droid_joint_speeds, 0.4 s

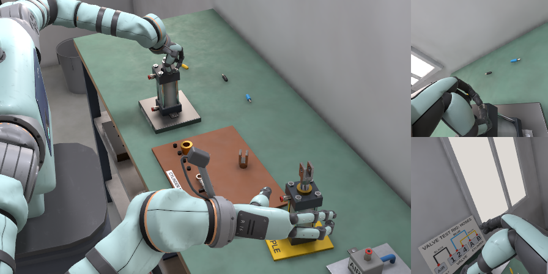R joints -26 77 43 129 70 -52 124, 410 -418 491, 72 57 -39, 63 -77 4, 81, tips 13 -10 103, 18 89 104, 3 90 105. L joints 10 74 -26 105 58 -84 106, 411 497 163, 0 0 -100, -67 -74 0, 3, tips 16 -28 90, 16 -49 92, 6 -37 53. Torso joints 427. Base. Camera 161 -938 1066, 18 76 -62, 97 -25 -3

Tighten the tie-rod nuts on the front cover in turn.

[0.00, 0.00, 0.00, 0.00, 0.00, 0.00, 0.00, 0.00, 0.000, 0.000, 0.000, 0.000, 0.000, 0.000, 0.000, 0.000, 0.000, -0.12, 0.13, 0.02, -0.01, -0.06, 0.57, -0.63, 1.00, 0.000, 0.000, 0.000, 0.000, 0.000, 0.000, 0.000, 0.000, 0.000, 0.000, 0.000, 0.000, 0.000]
